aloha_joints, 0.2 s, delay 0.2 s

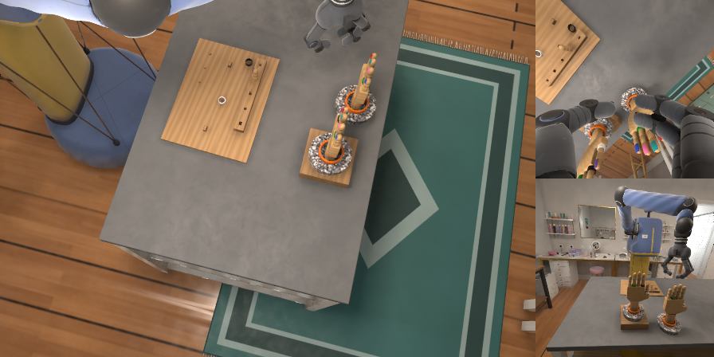R joints 112 18 -120 78 -70 22 115, 925 -92 1064, 6 0 -100, 82 57 5, 26, tips 0 -25 159, 15 24 160, -15 24 160. Torso joints 729. Base. Camera 883 -809 2147, -5 29 -96, 98 20 1
[1.955, 0.307, -2.089, 1.369, -1.218, 0.376, 2.010, 0.17, 0.000, -0.025, 0.159, 0.015, 0.024, 0.160, -0.015, 0.024, 0.160, 0.729, 0.000, 0.000, 0.000]

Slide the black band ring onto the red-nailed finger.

[1.960, 0.374, -2.111, 1.662, -1.138, 0.288, 1.798, 0.17, 0.000, -0.025, 0.159, 0.015, 0.024, 0.160, -0.015, 0.024, 0.160, 0.730, 0.000, 0.000, -0.001]
